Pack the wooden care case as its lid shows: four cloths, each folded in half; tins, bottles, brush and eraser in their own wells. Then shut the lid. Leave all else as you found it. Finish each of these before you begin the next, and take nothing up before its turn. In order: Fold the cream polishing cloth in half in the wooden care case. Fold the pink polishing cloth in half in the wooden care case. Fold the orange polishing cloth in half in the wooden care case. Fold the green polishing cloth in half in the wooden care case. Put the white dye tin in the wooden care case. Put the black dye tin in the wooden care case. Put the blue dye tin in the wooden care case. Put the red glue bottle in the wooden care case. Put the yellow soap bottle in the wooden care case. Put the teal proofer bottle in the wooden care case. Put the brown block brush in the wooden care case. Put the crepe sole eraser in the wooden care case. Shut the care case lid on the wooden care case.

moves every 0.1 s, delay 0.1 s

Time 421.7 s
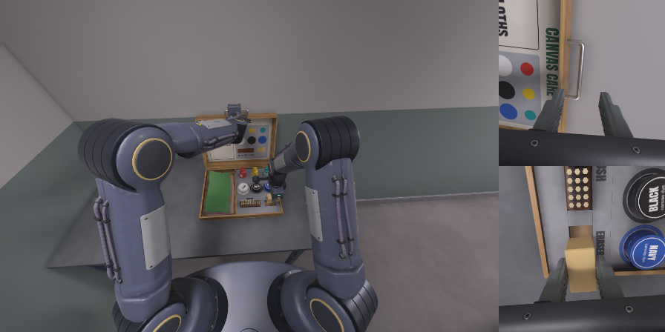C549 R527677352500600500490500599031e534552309 L484598410495534594498406534041e456542292 E497549

R497508499500502500500
R498505499
R499502499
R500500499
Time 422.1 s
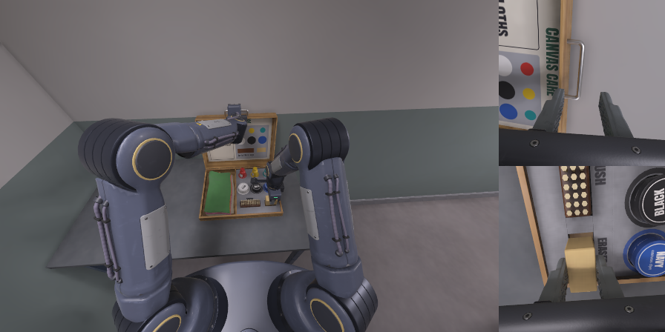C549 R525680352501600500493500600031e532555311 L484598410495534594498406534041e456542292 E497549

hold
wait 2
R499501499500500501500
R499503500
R499504500
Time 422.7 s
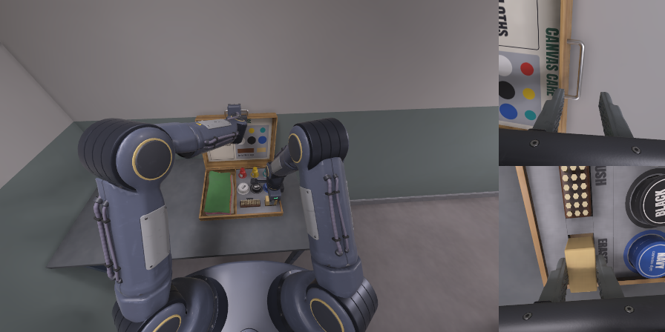C549 R525681352500600500493500600031e533555312 L484598410495534594498406534041e456542292 E497549

R500504499
R500505498
R500505499
R500505499
